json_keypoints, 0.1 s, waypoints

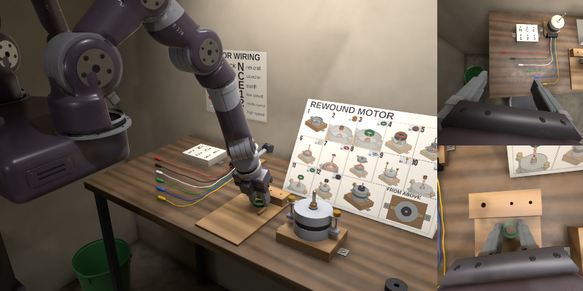R 504 -256 29, 44 3 -90, 6 -100 0, 34. L 402 256 293, 48 -12 -87, -22 -98 1, 94. Base. Camera -279 -745 571, 72 58 -37, 61 -79 -5
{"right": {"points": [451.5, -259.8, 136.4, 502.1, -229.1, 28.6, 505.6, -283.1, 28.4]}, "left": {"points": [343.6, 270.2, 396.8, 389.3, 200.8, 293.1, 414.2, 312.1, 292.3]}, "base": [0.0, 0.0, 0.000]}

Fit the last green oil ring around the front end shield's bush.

{"right": {"points": [439.5, -293.7, 206.2, 490.9, -266.6, 98.6, 493.8, -314.0, 98.5]}, "left": {"points": [343.7, 270.3, 397.0, 388.9, 200.4, 293.5, 414.5, 311.5, 292.4]}, "base": [0.0, 0.1, 0.000]}
